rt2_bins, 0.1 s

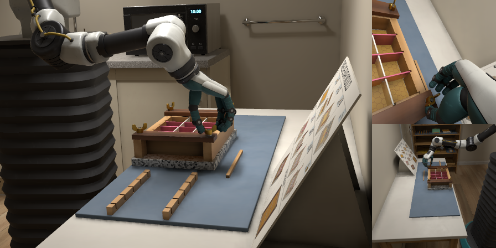R 516 -457 108, 0 0 -100, 87 50 0, 32, tips 10 25 123, 21 71 125, 4 71 125, -13 72 122, -28 73 109. Base. Camera 585 -1545 387, -11 96 -24, 99 10 -4

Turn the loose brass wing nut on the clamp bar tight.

0 133 133 128 128 128 127 162 129 127 128 128 128 128 128 128 128 128 128 128 128 128 128 128 128 128
